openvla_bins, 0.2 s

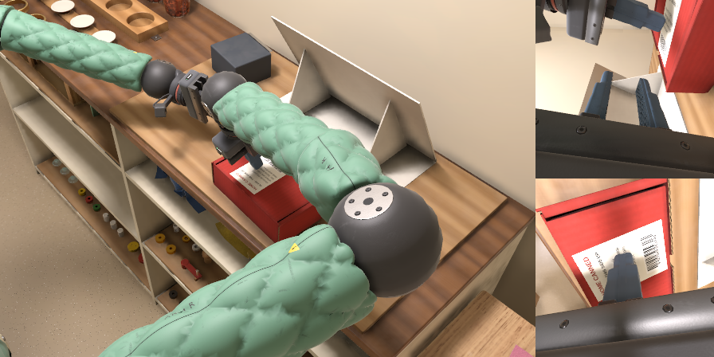R -24 -34 1192, 23 52 82, 74 -64 20, 0. L -70 -138 1232, 82 40 -40, 12 56 82, 30. Base. Camera 939, 1 -69 -72

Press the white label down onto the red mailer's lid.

131 132 137 128 128 128 0 128 128 128 128 128 128 70 128 128 128
